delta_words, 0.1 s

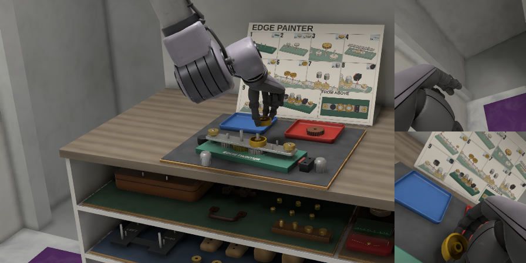R 140 511 1398, 0 100 1, 58 0 81, 37, tips 15 20 124, 23 72 125, 5 72 125, -12 43 56, -28 39 51. L -717 369 1670, 0 100 0, -11 0 -99, 96, tips 15 12 123, 26 -105 124, 5 -106 125, -16 -106 122, -40 -102 103. Base. Camera 599, -2 36 93, 100 7 0

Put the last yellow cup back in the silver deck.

R left 34 up 16 near 30 tipaway 0 close 14t502519496i499491498m500491498r500500500l500500501 L right 0 tipaway 0 B500500500
